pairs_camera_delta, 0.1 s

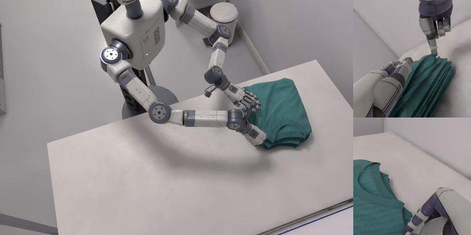R 396 87 1331, 33 14 93, 73 59 -34, 0, tips 16 37 126, 17 50 125, 6 45 63, -10 43 56, -22 41 51. L 321 -50 1416, 36 61 71, -75 -26 60, 30, tips 55 -104 74, 27 -143 97, 5 -153 102, -18 -145 97, -40 -123 85. Base. Camera 1333, -4 -46 -89

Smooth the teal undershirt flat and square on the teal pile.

R: position x=+0 y=+0 z=+0 rotation rx=+0.1 ry=+0.1 rz=-0.1 grip=+1 thumb thumb_x=+2 thumb_y=+22 thumb_z=-8 index index_x=+4 index_y=-20 index_z=-9 middle middle_x=+0 middle_y=+0 middle_z=+0 ring ring_x=+0 ring_y=+0 ring_z=+0 little little_x=+1 little_y=-1 little_z=+0 | L: position x=+30 y=+15 z=-1 rotation rx=-0.8 ry=+0.6 rz=-1.4 grip=-1 thumb thumb_x=+0 thumb_y=+0 thumb_z=+0 index index_x=+0 index_y=+0 index_z=+0 middle middle_x=+0 middle_y=+0 middle_z=+0 ring ring_x=+0 ring_y=+1 ring_z=+0 little little_x=+1 little_y=+1 little_z=+1 | base forward=+0 left=+0 turn_left=+0.0
